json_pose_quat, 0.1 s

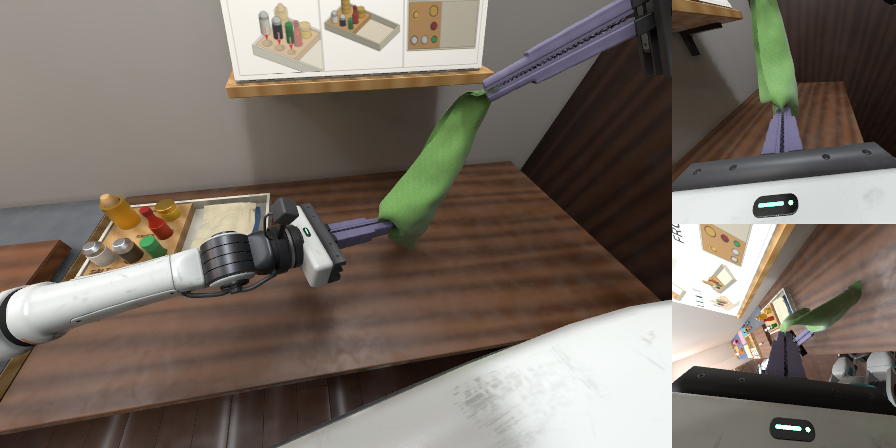R 383 -311 1193, 42 66 -62, -58 -34 -74, 2. L 389 -197 970, 14 -96 -24, -99 -14 1, 3. Base. Head -19 49. Camera 144 -25 1303, 62 -21 -75, -32 -95 0
{"right": {"position": [0.383, -0.311, 1.193], "rotation": [0.430, -0.815, 0.384, -0.054], "gripper": 0.002}, "left": {"position": [0.389, -0.197, 0.970], "rotation": [0.406, 0.596, -0.515, 0.464], "gripper": 0.003}, "base": [0.000, 0.000, 0.000], "head": [-0.328, 0.850]}

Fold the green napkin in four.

{"right": {"position": [0.373, -0.310, 1.193], "rotation": [0.426, -0.800, 0.421, -0.030], "gripper": 0.000}, "left": {"position": [0.388, -0.170, 0.985], "rotation": [0.375, 0.625, -0.483, 0.485], "gripper": 0.002}, "base": [0.000, 0.000, 0.001], "head": [-0.327, 0.850]}
